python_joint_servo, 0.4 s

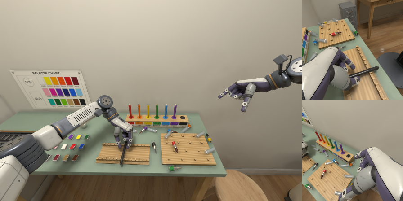R joints 90 65 -75 76 122 -73 7, 587 -330 260, -26 56 -79, 95 31 -9, 72, tips 15 -12 123, 15 106 124, 6 44 74, -10 40 66, -21 39 60. L joints 69 30 -71 63 116 -93 -50, 528 134 47, -50 1 -87, 2 100 0, 11, tips 15 -28 125, 15 -65 126, 6 -43 74, -10 -40 66, -22 -39 60. Torso joints 626. Base. Camera 139 1 558, 84 1 -55, 1 -100 0
right.servo_j([1.579, 1.126, -1.311, 1.329, 2.122, -1.276, 0.124])
right.gripper.move(0.072)
right.move_thumb(0.015, -0.012, 0.123)
right.move_index(0.015, 0.106, 0.124)
right.move_middle(0.006, 0.044, 0.074)
right.move_ring(-0.010, 0.040, 0.066)
right.move_little(-0.021, 0.039, 0.060)
left.servo_j([1.199, 0.529, -1.236, 1.105, 2.026, -1.616, -0.880])
left.gripper.move(0.011)
left.move_thumb(0.015, -0.028, 0.125)
left.move_index(0.015, -0.065, 0.126)
left.move_middle(0.006, -0.043, 0.074)
left.move_ring(-0.010, -0.040, 0.066)
left.move_little(-0.022, -0.039, 0.060)
torso.move(0.626)
base.move(0.000, 0.000, 0.000)

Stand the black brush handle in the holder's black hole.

right.move_middle(0.006, 0.043, 0.075)
left.servo_j([1.173, 0.514, -1.239, 1.073, 2.009, -1.609, -0.919])
left.gripper.move(0.003)
left.move_thumb(0.015, -0.033, 0.124)
left.move_index(0.015, -0.059, 0.126)
left.move_little(-0.021, -0.039, 0.059)
